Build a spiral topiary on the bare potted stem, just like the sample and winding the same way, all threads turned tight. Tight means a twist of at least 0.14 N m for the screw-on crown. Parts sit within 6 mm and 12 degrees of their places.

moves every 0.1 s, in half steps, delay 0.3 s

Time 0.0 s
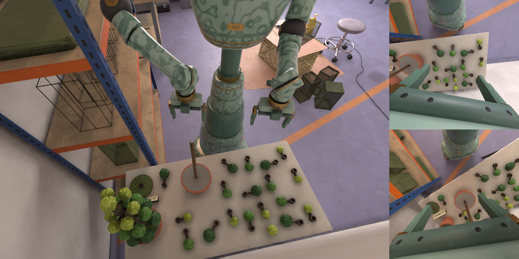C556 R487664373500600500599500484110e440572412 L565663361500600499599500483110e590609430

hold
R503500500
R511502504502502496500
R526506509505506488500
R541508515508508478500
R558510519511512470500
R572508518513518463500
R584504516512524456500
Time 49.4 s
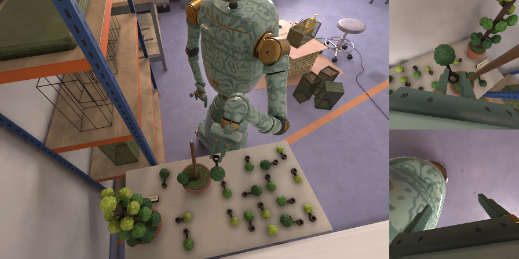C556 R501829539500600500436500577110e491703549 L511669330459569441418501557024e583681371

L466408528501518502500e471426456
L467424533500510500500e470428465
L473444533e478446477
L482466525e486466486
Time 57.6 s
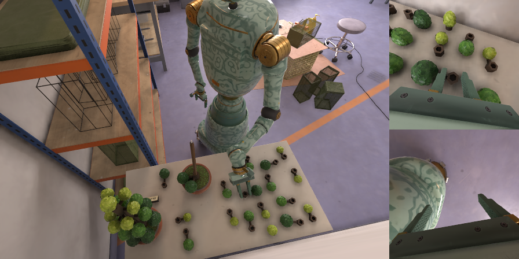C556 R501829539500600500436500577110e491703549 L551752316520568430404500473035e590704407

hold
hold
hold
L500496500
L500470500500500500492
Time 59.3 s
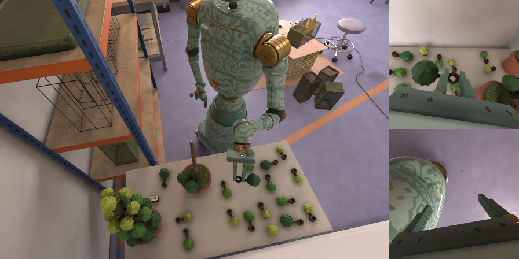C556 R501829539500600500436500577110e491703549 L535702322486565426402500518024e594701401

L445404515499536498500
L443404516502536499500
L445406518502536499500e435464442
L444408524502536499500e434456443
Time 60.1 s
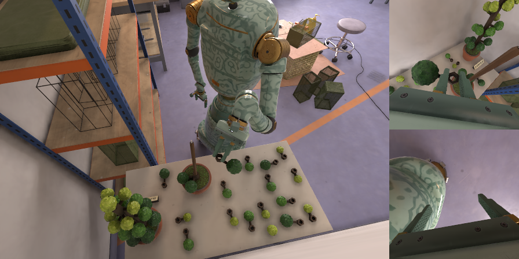C556 R501829539500600500436500577110e491703549 L511661330451566444425501566024e572687377

L458422540503508500500e510392437
L466436534
L475454526
L486476514e497464487
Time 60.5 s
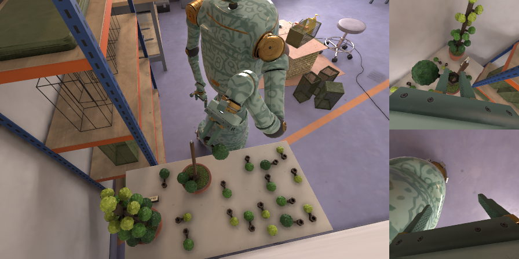C556 R501829539500600500436500577110e491703549 L501642338445568452435501576024e574664360

Le503484495
hold
hold
L500498500
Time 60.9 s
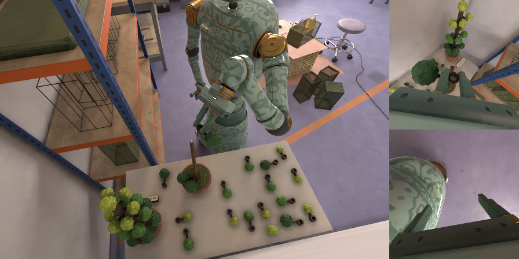C556 R501829539500600500436500577110e491703548 L498636341444568452436501576024e573655356

hold
L495500494
L484502484
L476504478
L476502478
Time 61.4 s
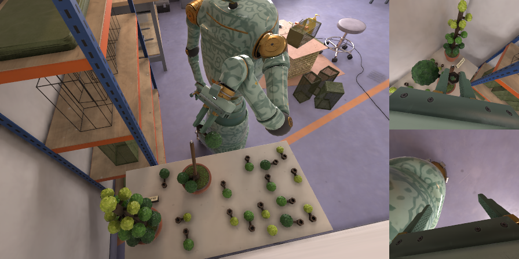C556 R501829539500600500436500577110e491703548 L498636341444568453436500577024e573655356

L480502480
L482502481e471510509
L484506484e474512509
L488510489
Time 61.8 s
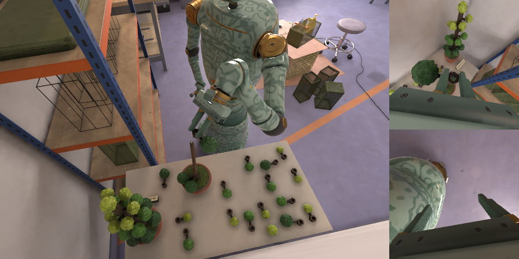C556 R501829539500600500436500577110e491703548 L493637337444568453436500577024e567657358

L495516494500498500500
L499520498
L500524500
L500524500
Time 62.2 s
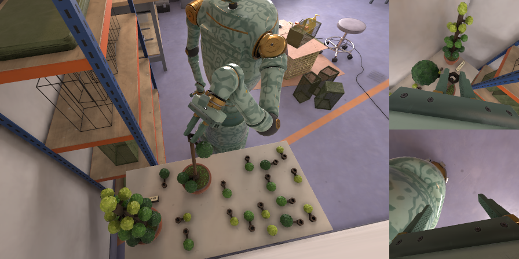C556 R501829539500600500436500577110e491703549 L490639333444568453436500576024e564660360

L501530502
L501542502e507534518
L500562500e512550527
L500586500e527562535
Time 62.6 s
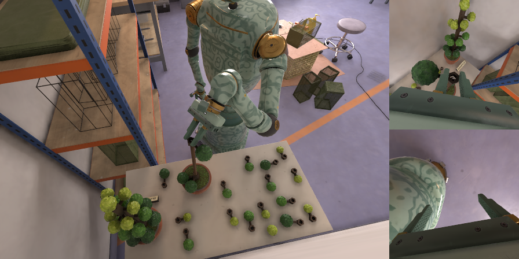C556 R501829539500600500436500577110e491703549 L490643333444568452435500576024e565663361

L500606500e536566540
L501610502e540564545
L501610502e542556543
L501610502e543546542
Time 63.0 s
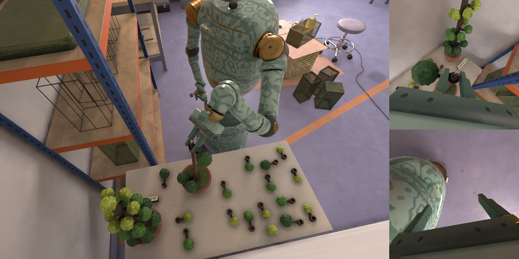C556 R501829539500600500436500577110e491703549 L490660333444568453435500576024e570677368

L501610502e540540542
L501608502e536534540
L501610502e532530535
L501610502e528524534
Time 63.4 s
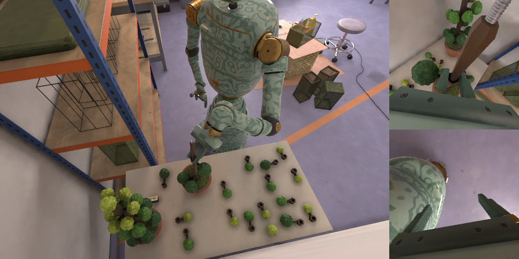C556 R501829539500600500436500577110e491703549 L490684333444568452435500576024e579688377

L501592502e519518529
L501562502e511512519
L501536502
L501520502
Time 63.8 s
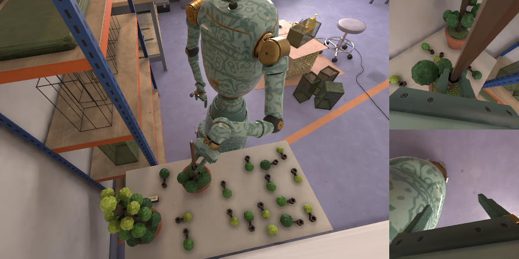C556 R501829539500600500436500577110e491703549 L490705333444568452435500576024e584692383

L501510502
hold
hold
L501506502502500499511
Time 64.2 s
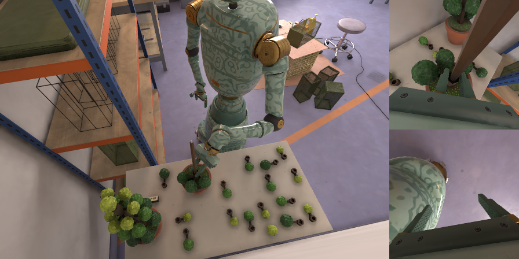C556 R501829539500600500436500577110e491703549 L490715333444567452435500576024e586694386

hold
hold
hold
L501498502
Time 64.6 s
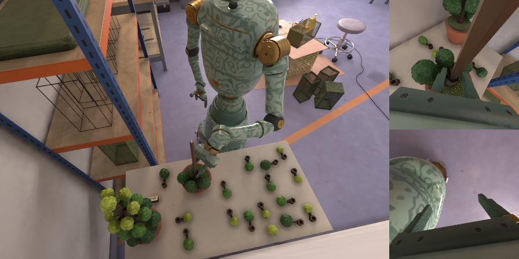C556 R501829539500600500436500577110e491703549 L490715334444568452435500576035e586694386

L513478512
L526454522
L539452525500492500500e521502509
L544464521500480500500
L545484510499470498500
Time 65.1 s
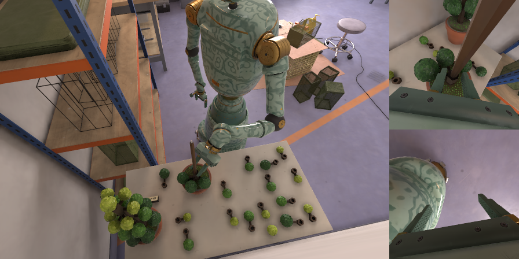C556 R501829539500600500436500577110e491703549 L493711336444568452435500576035e589694386

L547498503499464498500
L548504501500462500500
L548504501499462498500
L548504501499460498500
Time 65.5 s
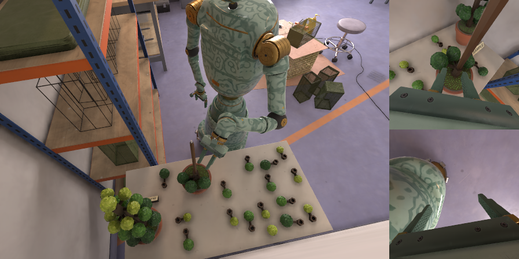C556 R501829539500600500436500577110e491703549 L502707339455568442422501562035e591697392

L550504500499460498500e477524548
L551504502499460498500
L549502503497460500500
L549502503497460500500
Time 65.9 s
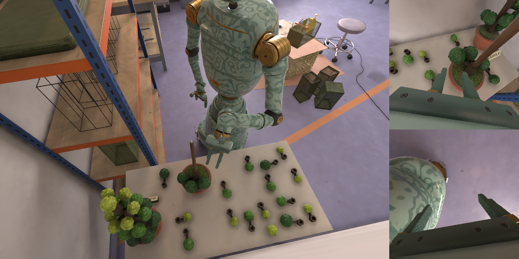C556 R501829539500600500436500577110e491703549 L511708339470568433409501541035e590700398

L549502503499460498500
L549502503499460498500
L549502506497460500500
L549502506496462498500
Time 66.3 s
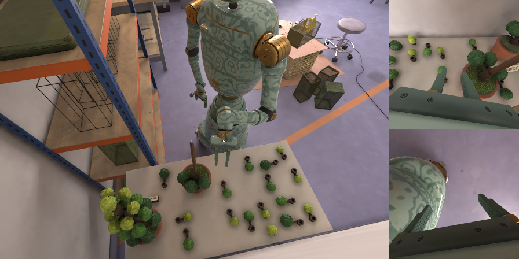C556 R501829539500600500436500577110e491703549 L522708339491567426401501514035e586704407

L551502504499462498500
L549502506499462498500
L548502507497462500500
L548502507497462500500
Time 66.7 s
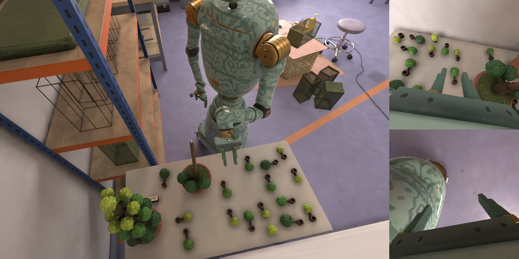C556 R501829539500600500436500577110e491703549 L533709340512566426401502485035e581707415

L548504507497460500500
L548506507497462500500
L543506508498466501500
L528502505500478500500
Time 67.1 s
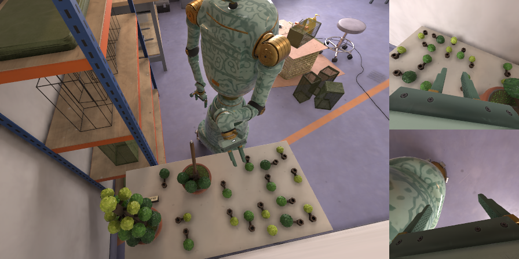C556 R501829539500600500436500577110e491703549 L543710341533565431409501458035e575707420

L510500502
hold
L500500500500500500500
L503500500500496500500
